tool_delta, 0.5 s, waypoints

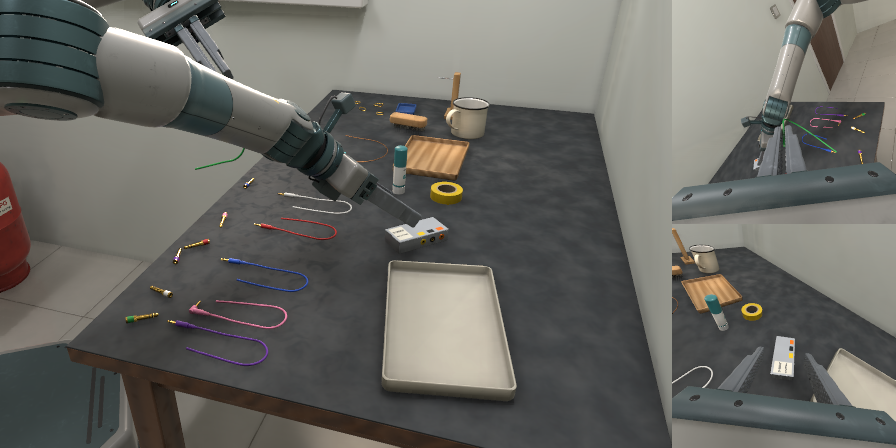R 103 456 839, 69 64 33, 43 0 -90, 74. L -178 245 878, 53 44 -73, -83 42 -35, 6. Camera 532, 0 50 86, 100 0 0

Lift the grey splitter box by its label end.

R499500502500500500500 L500501498500500500494
